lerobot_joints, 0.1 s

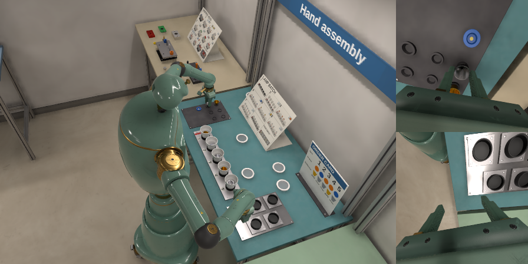R joints 81 77 -104 122 -130 84 -83, 330 -357 154, -1 0 -100, 96 30 -1, 85. L joints 64 68 -102 55 122 -61 18, 377 613 42, 0 0 -100, -31 95 0, 34. Torso joints 462. Base. Camera -2 -1026 1547, 13 67 -73, 99 -17 2
{"right_j1.pos": 81.4, "right_j2.pos": 76.8, "right_j3.pos": -104.1, "right_j4.pos": 121.9, "right_j5.pos": -129.8, "right_j6.pos": 84.0, "right_j7.pos": -83.4, "right_grip.pos": 77, "left_j1.pos": 64.1, "left_j2.pos": 67.7, "left_j3.pos": -102.0, "left_j4.pos": 54.9, "left_j5.pos": 121.8, "left_j6.pos": -61.4, "left_j7.pos": 17.7, "left_grip.pos": 31, "t1.pos": 461.8, "forward.pos": 0.0, "left.pos": 0.0, "turn_left.pos": 0.0}

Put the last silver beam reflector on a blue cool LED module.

{"right_j1.pos": 81.4, "right_j2.pos": 76.9, "right_j3.pos": -104.1, "right_j4.pos": 121.9, "right_j5.pos": -129.8, "right_j6.pos": 84.0, "right_j7.pos": -83.4, "right_grip.pos": 77, "left_j1.pos": 65.0, "left_j2.pos": 68.6, "left_j3.pos": -102.0, "left_j4.pos": 56.3, "left_j5.pos": 121.2, "left_j6.pos": -62.2, "left_j7.pos": 18.8, "left_grip.pos": 27, "t1.pos": 461.8, "forward.pos": 0.0, "left.pos": -0.1, "turn_left.pos": 0.0}
